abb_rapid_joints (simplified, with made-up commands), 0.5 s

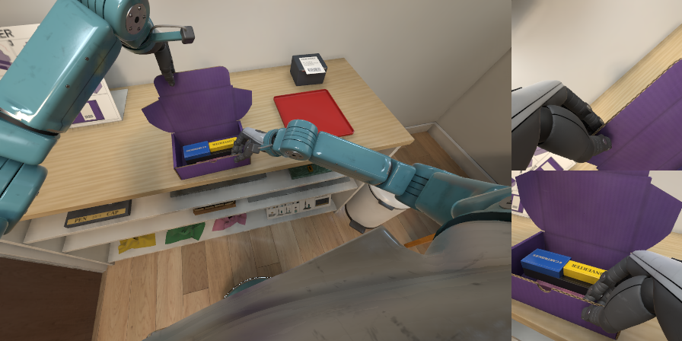R joints 31 40 -42 119 25 -57 74, 498 -110 54, 8 57 -82, 99 -14 0, 0, tips 16 40 124, 23 52 125, 5 53 125. L joints 85 3 -56 73 32 -87 46, 647 -10 239, 7 -1 -100, -99 13 -7, 0, tips 15 -40 124, 20 -52 125, 4 -53 125. Torso joints 248. Base. Camera 156 -27 528, 49 -21 -85, -39 -92 0
T_ROB_R: MoveAbsJ [30.7,40.2,-42.1,118.6,25.1,-57.1,74.5], v10, fine, tool0;
T_ROB_R: g_MoveTo 0.0;
T_ROB_R: Set_thumb [15.8,40.0,123.9];
T_ROB_R: Set_index [23.3,52.0,124.7];
T_ROB_R: Set_middle [4.7,52.9,124.7];
T_ROB_L: MoveAbsJ [84.6,2.5,-56.4,72.9,31.6,-87.1,45.5], v10, fine, tool0;
T_ROB_L: g_MoveTo 0.0;
T_ROB_L: Set_thumb [15.1,-40.2,123.8];
T_ROB_L: Set_index [20.1,-52.4,125.1];
T_ROB_L: Set_middle [4.1,-52.6,125.4];
Set_torso [248.4];
Set_base [0.0,0.0,0.0];

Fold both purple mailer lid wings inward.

T_ROB_R: g_MoveTo 0.3;
T_ROB_R: Set_thumb [17.8,62.0,114.8];
T_ROB_R: Set_index [20.1,38.9,118.8];
T_ROB_R: Set_middle [4.9,45.6,120.8];
T_ROB_L: MoveAbsJ [80.7,6.6,-58.4,84.5,25.4,-86.6,50.8], v100, fine, tool0;
T_ROB_L: Set_thumb [18.1,-62.5,113.3];
T_ROB_L: Set_index [20.2,-38.9,118.7];
T_ROB_L: Set_middle [4.4,-44.5,120.8];
Set_base [0.1,-0.2,0.0];
